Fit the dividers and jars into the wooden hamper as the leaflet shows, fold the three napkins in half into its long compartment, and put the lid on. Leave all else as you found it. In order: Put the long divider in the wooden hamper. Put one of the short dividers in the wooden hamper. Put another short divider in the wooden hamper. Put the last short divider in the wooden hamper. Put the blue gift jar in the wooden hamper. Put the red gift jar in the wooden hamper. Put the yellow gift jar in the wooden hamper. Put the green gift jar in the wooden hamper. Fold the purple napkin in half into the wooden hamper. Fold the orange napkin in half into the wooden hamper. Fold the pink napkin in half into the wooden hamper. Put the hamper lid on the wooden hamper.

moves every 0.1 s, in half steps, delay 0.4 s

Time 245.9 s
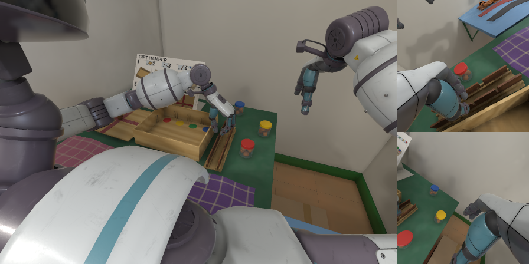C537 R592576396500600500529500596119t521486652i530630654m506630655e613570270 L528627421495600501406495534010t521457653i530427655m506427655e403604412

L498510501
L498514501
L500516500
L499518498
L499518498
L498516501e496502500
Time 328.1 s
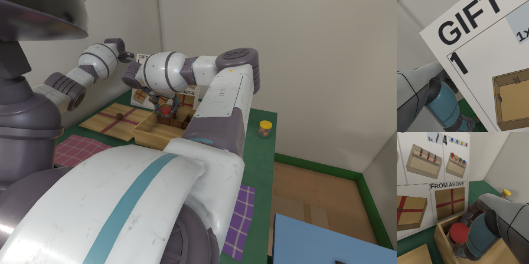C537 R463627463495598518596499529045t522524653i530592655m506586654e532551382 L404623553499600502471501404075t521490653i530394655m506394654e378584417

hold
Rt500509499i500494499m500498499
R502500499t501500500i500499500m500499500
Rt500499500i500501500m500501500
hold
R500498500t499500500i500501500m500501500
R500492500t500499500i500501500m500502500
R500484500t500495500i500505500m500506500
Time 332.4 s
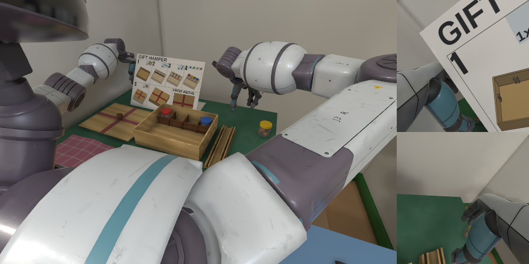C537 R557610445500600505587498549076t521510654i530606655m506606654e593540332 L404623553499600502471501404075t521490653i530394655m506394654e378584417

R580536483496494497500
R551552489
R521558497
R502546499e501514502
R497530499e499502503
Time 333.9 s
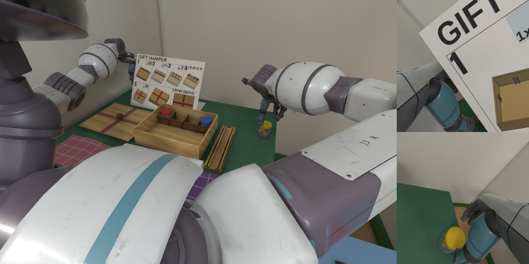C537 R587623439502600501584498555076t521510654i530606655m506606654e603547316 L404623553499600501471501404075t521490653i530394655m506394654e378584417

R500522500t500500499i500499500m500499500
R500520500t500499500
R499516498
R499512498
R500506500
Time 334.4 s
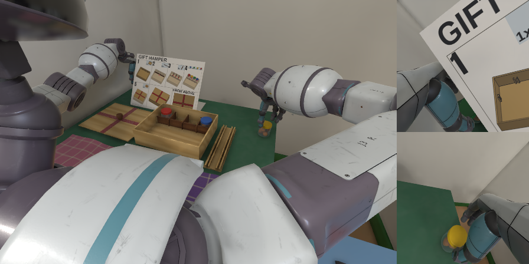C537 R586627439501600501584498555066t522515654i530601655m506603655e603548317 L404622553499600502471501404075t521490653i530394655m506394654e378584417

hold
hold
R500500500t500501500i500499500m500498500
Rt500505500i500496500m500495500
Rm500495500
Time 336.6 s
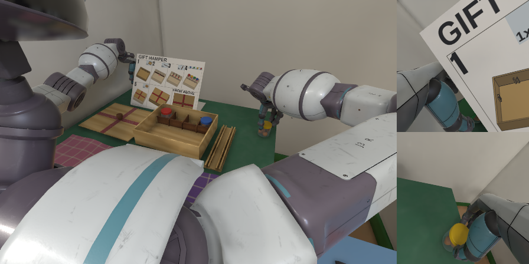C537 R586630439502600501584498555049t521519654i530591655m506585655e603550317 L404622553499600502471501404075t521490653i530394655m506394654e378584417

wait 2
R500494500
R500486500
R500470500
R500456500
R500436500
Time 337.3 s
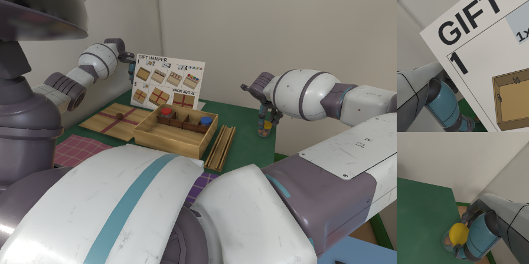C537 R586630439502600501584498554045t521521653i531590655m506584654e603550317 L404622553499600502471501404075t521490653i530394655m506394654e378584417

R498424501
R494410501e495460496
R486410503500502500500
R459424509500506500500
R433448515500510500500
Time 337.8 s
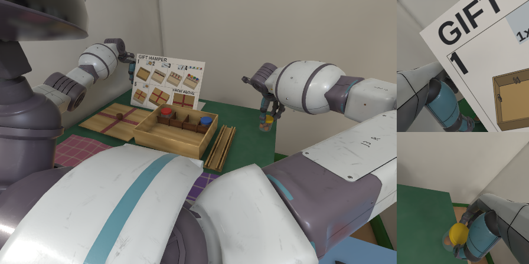C537 R586619439502600501584498555045t521521653i531590655m506584655e603547316 L404623553499600501471501404075t521490653i530394655m506394654e378584417

R412476520500514500500
R404492522498514501500
R401504519497514499500e458482572
R402502518499514498500
R402500518499516498500
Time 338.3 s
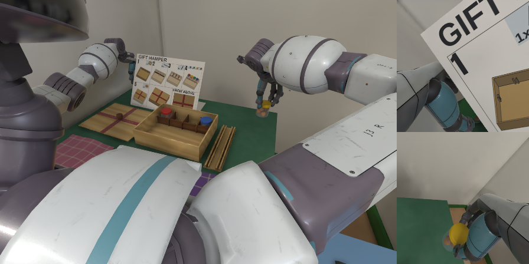C537 R577601440501600502586498550045t521521653i531590655m506584655e600539318 L404622553499600502471501404075t521490653i530394655m506394654e378584417

R402502518498516501500
R402502521500514500500
R402504521500514500500e444494568
R403504520500514500500e438492569
R403500520500514500500e434492570
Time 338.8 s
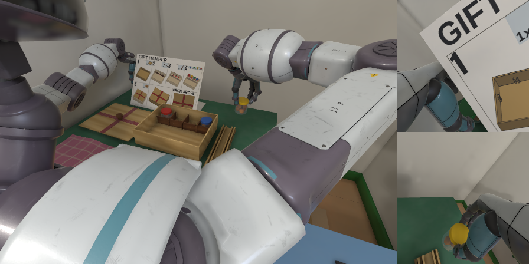C537 R553602444502600501592498538045t521521653i531590655m506584655e590535335 L404622553499600502471501404075t521490653i530394655m506394654e378584417

R403500520500514500500e425478567
R402500518498514501500e420464561
R402502518498514501500t503518497i499487497e412458559
R403500520500514500500e410462556
R403500520500514500500e409472554
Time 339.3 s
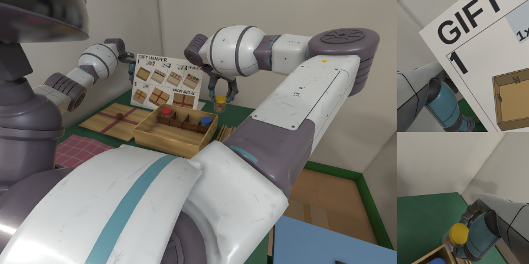C537 R528602449502600501596498527045t521521653i531590655m506584655e576534352 L404622553498600502471501404075t521490653i530394655m506394654e378584417

R403500520500514500500e400470552
R403502520500516500500e402478546
R405500519500514500500
R409508517500514500500
R421514515500512500500
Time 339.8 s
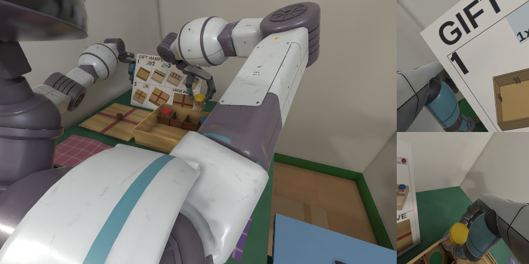C537 R503603453501600500599499514045t523521653i530590655m506583655e554525366 L403622553499600502471501404075t521490653i530394655m506394654e378584417

R448534509
R477548504
R497552502
R501540502
R500526500
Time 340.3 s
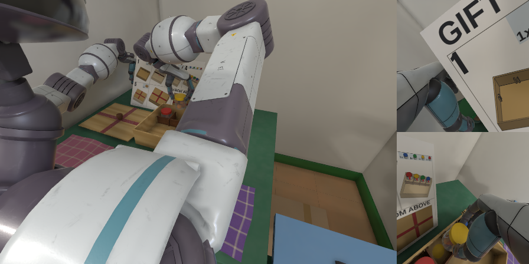C537 R481605457502600500600498502045t523521653i530590655m506583655e532525377 L403623553499600502471501404075t521490653i530394655m506394654e378584417

R499516498502502499500
R500506500t500518497m500495498
R500502500
hold
hold
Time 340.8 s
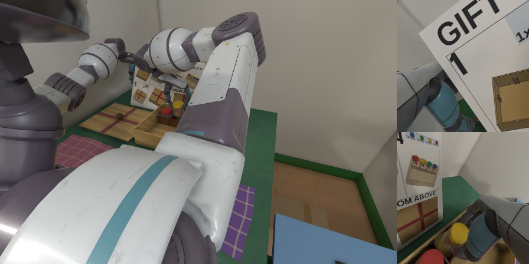C537 R480615458502600500600499502045t523521653i530590655m506583655e529531380 L404623553498600502471501404075t521490653i530394655m506394654e378584417

hold
R500504500
R501510497
R503516496
R503520496
R502524499
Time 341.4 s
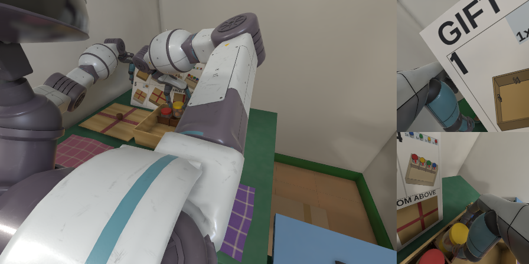C537 R480616458502600500600498501045t522521653i530590655m506583654e529532380 L404623553499600502471501404075t521490653i530394655m506394654e378584417

R500526500
R500526500
R499524498
R500522500
R500520500
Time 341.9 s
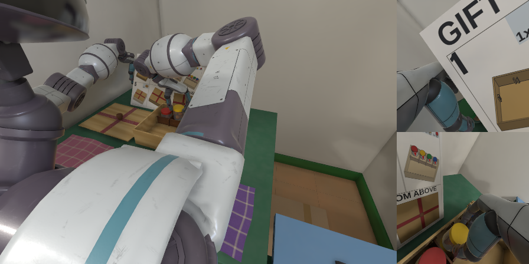C537 R480621457502600500600498501045t522521653i530590655m506583654e529534380 L404622553499600502471501404075t521490653i530394655m506394654e378584417

R500518500
R500514500
R500510500
R500506500
hold
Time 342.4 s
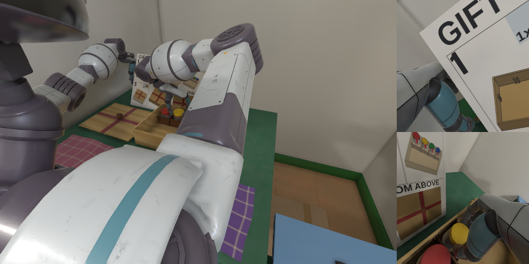C537 R480626457502600500600498501045t522521653i530590655m506583654e529537381 L404622553499600502471501404075t521490653i530394655m506394654e378584417

hold
R497500499t501514498i499491498m500496499
R496500500t500505500i500497500m500499500
Rt500499500i501500500m500501500
Ri500501500
R500496500t500499500m500501500e499492498
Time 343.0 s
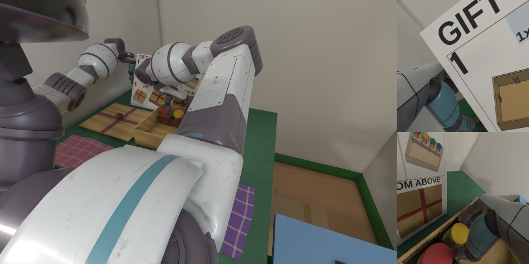C537 R480628457502600500600498501045t522521653i530590655m506583654e529539381 L404622553499600502471501404075t521490653i530394655m506394654e378584417

R500492500i500501500m500501500e496490500
R500482500t500497500i500503500m500503500
R499478498t500496500i500505500m500507500
R500468500t500498500i500503500m500510500
R500464500t500501500
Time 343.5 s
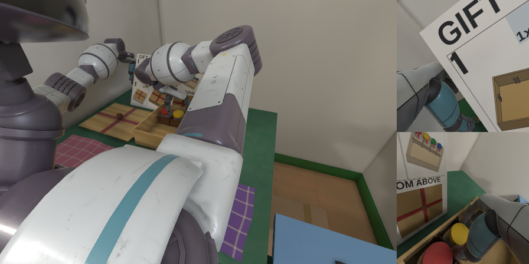C537 R479628457502600500600498501049t522519653i530592655m506585655e528538382 L404623553499600502471501404075t521490653i530394655m506394654e378584417

R500472500t500503500
R500488500t500503500
hold
hold
hold
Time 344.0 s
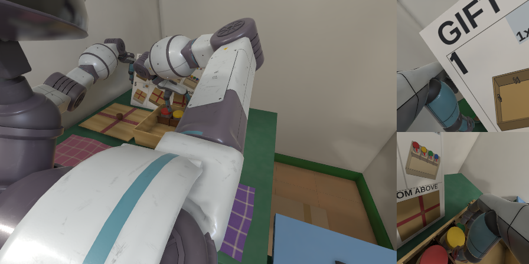C537 R479622457502600500600498501059t522516653i530596655m506595655e529534381 L404623553499600501471501404075t521490653i530394655m506394654e378584417

R500490500 L500502500t501499500i500502500m500502500
R502476499 L499506498
R503454498500498500500 L501512497i500501500m500501500
R509438492500494500500 L500518496
R530438476498484501500 L503522496
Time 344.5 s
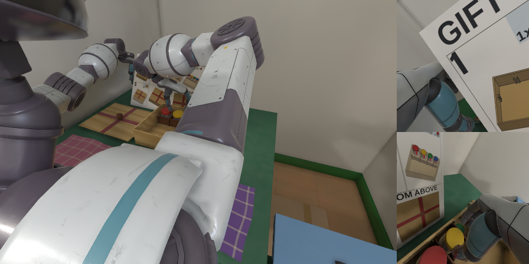C537 R479620457502600500600498501056t522519653i530596655m506596655e529534380 L404623553499600501471501404075t521490653i530394655m506394654e378584417

R554450458498474501500 L502526495
R571468446498466501500 L502522495
R573478443499464503500e601462431 L503518496
R573484443499464503500e602466424 L501510497
R572482445498464501500 L499510498
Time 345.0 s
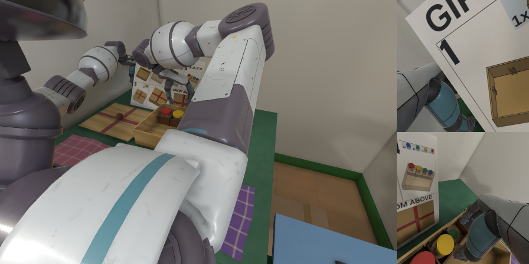C537 R483608454502600500600498508056t522519653i530596655m506596655e533527377 L404627553499600502471501404073t522489653i530396655m506396654e378586417

R572482445498464501500
R571484444498464501500 Lt500498500i500501500m500502500
R573484443498464501500 Lt500494500i500505500m500505500
R574482444498464501500
R572484445499464503500 Lt500495500i500505500m500505500
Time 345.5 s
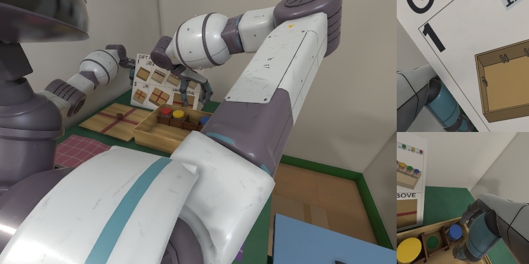C537 R502602441501600501592498539056t522519653i530596655m506596655e558518360 L404630552498600502471501404073t522489653i530396655m506396654e377590416

R572484445499464503500e597538390 Lt500496500i500505500m500505500
R573484443498464501500e592546386 Lt500496500i500505500m500505500
R574484444500464500500e580540381 Lt500496500i500505500m500505500
R572484445501464502500e571544377 Lt500497500i500505500m500505500
R570484445499464503500e568564377 Lt499497500i500506500m500499500
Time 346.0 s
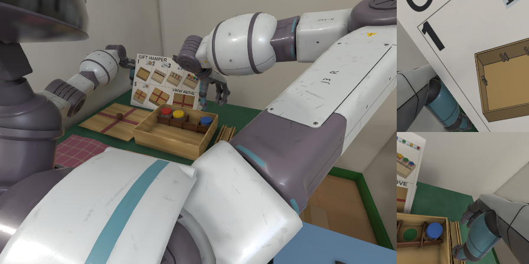C537 R520598427501600500575499566056t522519653i530596655m506596655e582517337 L404630552499600501471501404061t522483653i530401655m506401655e377590416

R573484443499464503500 Lt499497500i500506500m500498500
R572484445499464503500 Lt500501500i500506500
R561486454498470501500 Lt501495499i500504499m500503499
R548488464498476501500 Lt501488498i500506498m500506499
R530492476498484501500t500501500 Lt502482498i500508498m500507499
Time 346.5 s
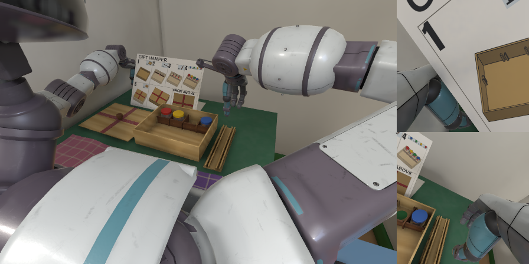C537 R538594413501600501550499586056t522519653i530596655m506596655e602530308 L404630552499600502471501404050t521478653i530410655m506406655e377590416

R522496485500490500500 Lt501484498i500509498
R510498494 Lt501484498i500511498m500506499
hold
hold
hold
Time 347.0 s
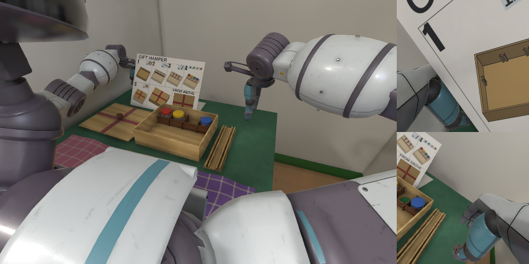C537 R551591404500600500530500595056t522519653i530596655m506596655e610540284 L404630552499600502471501404046t522476653i530412654m506408654e377590416

hold
L500496500
L498488501
L498470501
L497454502
L496436500
L494424497
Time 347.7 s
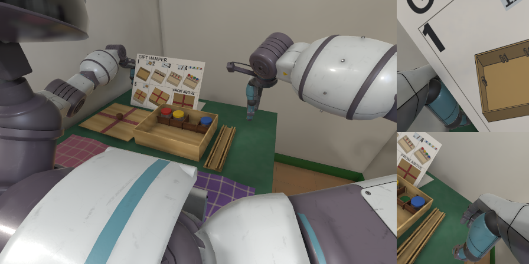C537 R552591403500600500529500596056t522520654i530596655m506596655e611540282 L404630552498600501471501404045t522476653i530413654m506408654e377589416

L490416483
L484416468
L478424448497500499500
L473436432
L473446423e422530475
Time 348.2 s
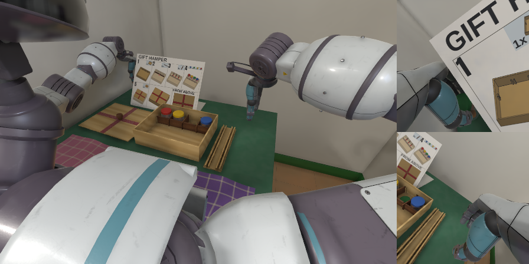C537 R552591403500600500530500596056t522520654i530596655m506596655e611540282 L403620552499600502471501404045t522476653i530413654m506408654e376584417

L474448421
L480448420496502497500
L491452418496506497500
L517460419496510497500
L542470424495516498500
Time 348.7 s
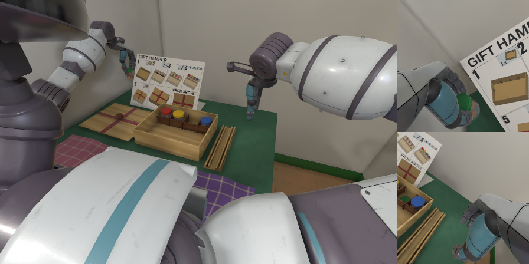C537 R552591403500600500529500596056t522520654i530596655m506596655e611541282 L398600539499600502471501404045t522476653i530413654m506408654e361589413

L566482433496520500500
L580488443497522499500
L588494448497524499500
L586496449497526499500
L583500448497530499500
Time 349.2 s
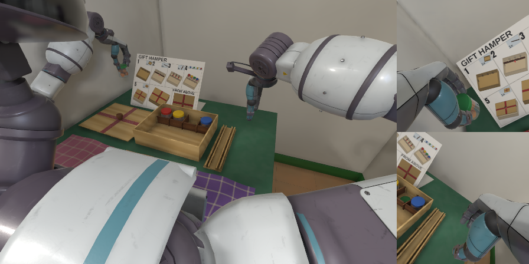C537 R552591403500600500529500596056t522520654i530596655m506596655e611541282 L399589519500600501465501406045t522476653i530413654m506408654e349595407

L581504448497534499500
L575504451497538499500
L570506453497540499500
L563506457499540498500
L555508460499538498500t500484497i499510498
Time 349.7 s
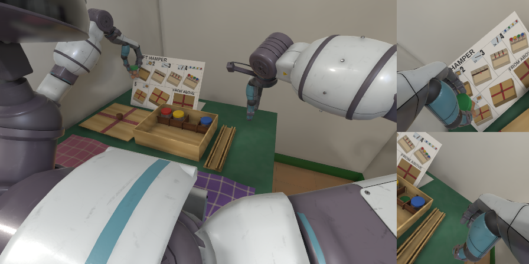C537 R552591403500600500530500596056t522520654i530596655m506596655e611540282 L419587506500600501446501416045t522476653i530413654m506408654e354598408

L550508463499538498500
L545510466499536498500
L529506479499524498500
hold
L500500500498502501500
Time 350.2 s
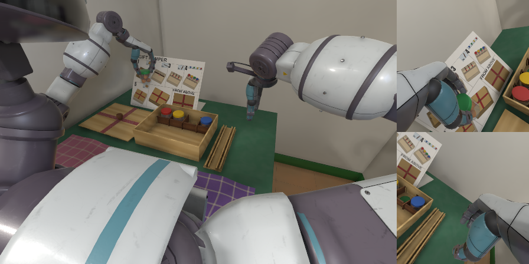C537 R552591403500600500530500596056t522520654i530596655m506596655e611540282 L436588495500600501422500437045t522476653i530413654m506408654e360601409

hold
hold
L518502487499514498500
L534506474499530498500e515500503
L543510466500538500500e521500504
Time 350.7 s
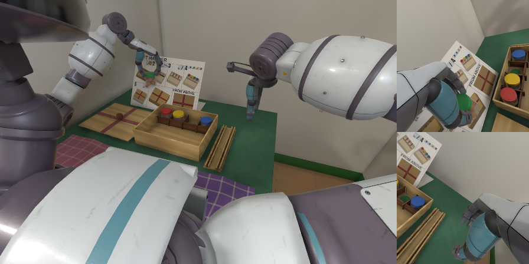C537 R552591403500600500529500596056t522520654i530596655m506596655e611540282 L442590490500600500412500452045t522476653i530412654m506408654e363602410

L541510467500538500500
L543510466500538500500
L541510467500538500500
L541510467500538500500
L543510466500538500500
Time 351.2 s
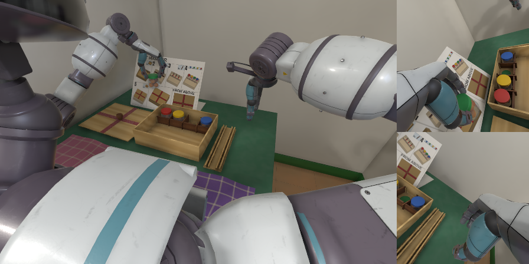C537 R552591403500600500530500596056t522520654i530596655m506596655e611540282 L448591486500600500406500467045t522476653i530412654m506408654e366602410

L543510466497538499500
L543510466497538499500
L543510466500538500500e525486507
L543510466500538500500e517478509
L540510466500538500500e519478510
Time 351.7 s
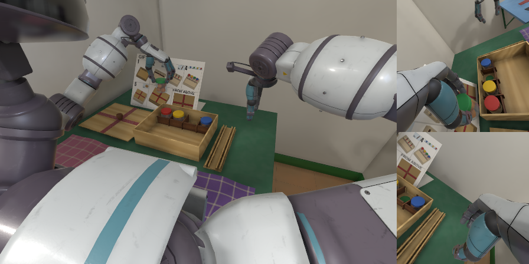C537 R552591403501600500530500596056t522520654i530596655m506596655e611540282 L458593478500600501400500499045t522476653i530412654m506408654e374602412

L542512465499538498500e526480509
R500500500 L543510466499538498500e524474510
L544508468500536500500e522468511
L543512466500536500500e522468511
L545510466499538498500e526466510
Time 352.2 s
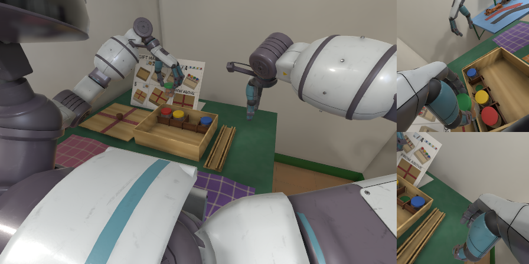C537 R552591403501600500530500596056t522520654i530596655m506596655e611541282 L468596471500600500404500529045t522476653i530412654m506408654e381599414

L543512466499538498500t500484497i500509498m501507498e528466509
L543512466499538498500e533466509
L545512466500538500500e533466506
L545512466500538500500e538466506
L541518467500534500500e537472504
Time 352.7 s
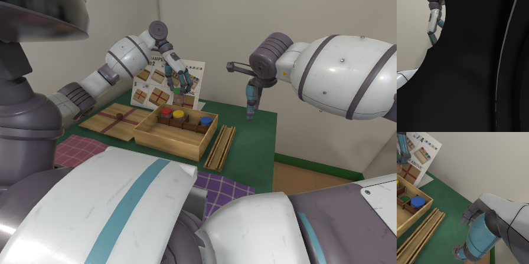C537 R552591403501600500530500596056t522520654i530596655m506596655e611540282 L481599461501600500421500561045t522476653i530412654m506408654e386592416

L537526472499530498500e537488500
L524542482499520498500e524508498
L511552491500510500500
L501552497500504500500
L500540500
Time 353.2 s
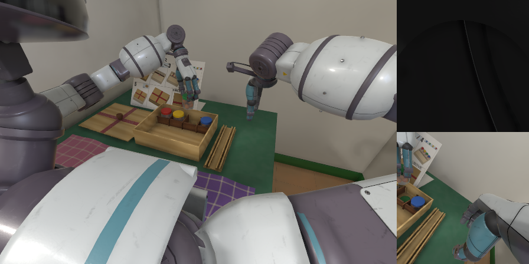C537 R552591403501600500530500596056t522520654i530596655m506596655e611540282 L492603453501600500445501583045t521476653i530412654m506408654e395584418

L500526500
L502516499
hold
L500502500
hold
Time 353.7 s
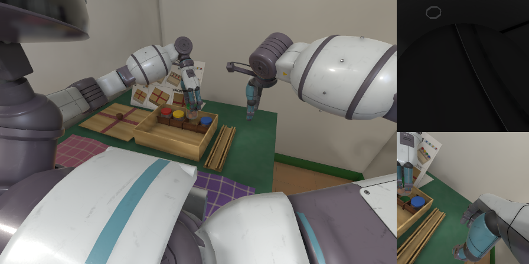C537 R552591403500600500529500596056t522520654i530596655m506596655e611541282 L495614451502600500454501589045t521476653i530412654m506408654e398588417

hold
L500504500
L500510500
L500516500
L500520500
L500524500
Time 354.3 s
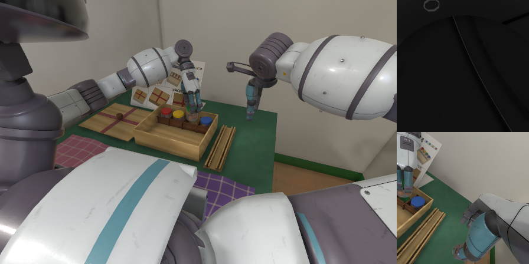C537 R552591403500600500529500596056t522520654i530596655m506596655e611541282 L495616451502600500454501589045t521476653i530412654m506408654e398589417

L500526500
L500524500
L500522500
L500520500
L500520500t502484497i499509498
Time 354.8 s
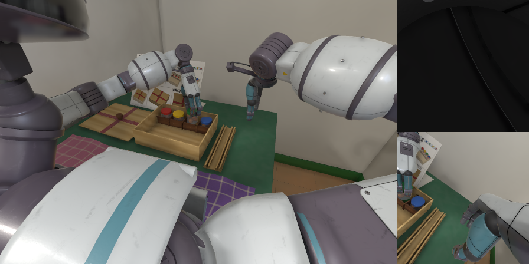C537 R552591403500600500530500596056t522520654i530596655m506596655e611541282 L495621451502600500454501589045t521476653i530412654m506408654e398591417

L500516500
L500514500
L500510500
L500508500
hold
